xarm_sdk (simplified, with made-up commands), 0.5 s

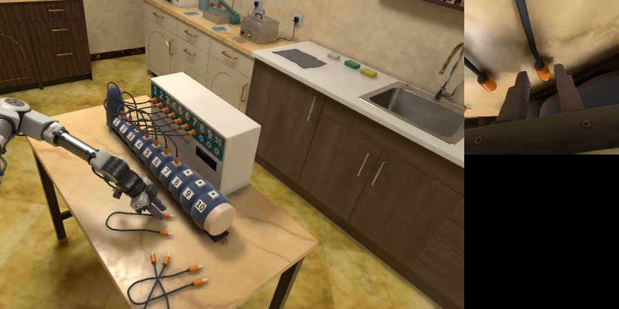R 681 -57 828, 49 -37 -79, 61 79 1, 30. Base. Camera 267 -742 1687, 58 56 -59, 75 -64 13
arm.set_servo_cartesian([680.6, -57.5, 827.8, 179.6, 38.0, 142.1])
arm.set_gripper_position(231)
base.move(0.0, 0.0, 0.0)

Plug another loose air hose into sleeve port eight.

arm.set_servo_cartesian([689.8, -65.7, 813.7, 179.4, 38.7, 142.8])
arm.set_gripper_position(0)
base.move(0.0, 0.2, 0.0)
